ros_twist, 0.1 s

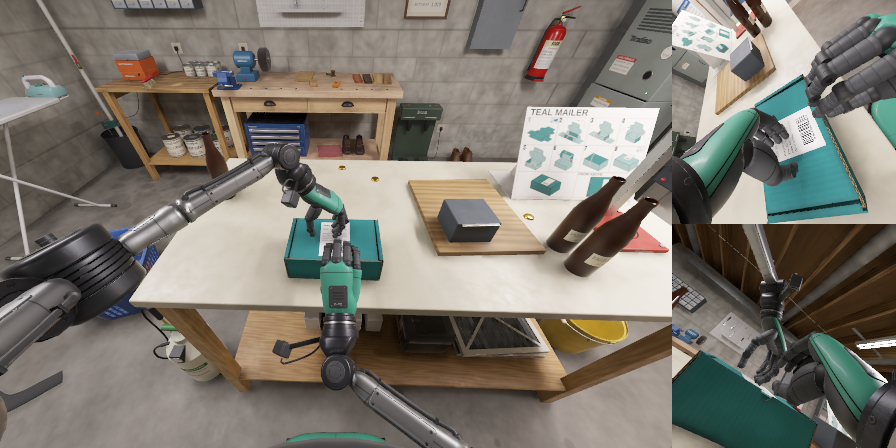R 442 6 1015, 95 -4 -32, 32 4 95, 22, tips 15 29 124, 21 65 126, 4 65 125, -13 66 121, -27 68 109. L 530 29 998, -1 13 -99, -14 98 13, 40, tips 15 -19 124, 21 -75 126, 4 -75 126, -12 -75 122, -28 -77 109. Base. Head 0 42. Camera 91 1 1438, 73 0 -68, 0 -100 0

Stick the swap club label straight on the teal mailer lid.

right_twist: {linear: {x: -0.134, y: -0.111, z: 0.051}, angular: {x: 0.00, y: 0.00, z: 0.00}}
right_gripper: {position: 0.022}
right_thumb: {thumb_x: 0.000, thumb_y: 0.000, thumb_z: 0.000}
right_index: {index_x: 0.000, index_y: 0.000, index_z: 0.000}
right_middle: {middle_x: 0.000, middle_y: 0.000, middle_z: 0.000}
right_ring: {ring_x: 0.000, ring_y: 0.000, ring_z: 0.000}
right_little: {little_x: 0.000, little_y: 0.000, little_z: 0.000}
left_twist: {linear: {x: 0.000, y: 0.003, z: 0.050}, angular: {x: 0.00, y: 0.00, z: 0.00}}
left_gripper: {position: 0.047}
left_thumb: {thumb_x: 0.000, thumb_y: 0.000, thumb_z: 0.000}
left_index: {index_x: 0.000, index_y: 0.000, index_z: 0.000}
left_middle: {middle_x: 0.000, middle_y: 0.000, middle_z: 0.000}
left_ring: {ring_x: 0.000, ring_y: 0.000, ring_z: 0.000}
left_little: {little_x: 0.000, little_y: 0.000, little_z: 0.000}
cmd_vel: {linear: {x: 0.000, y: 0.000}, angular: {z: 0.00}}
head: {pan: 0.00, tilt: 0.00}
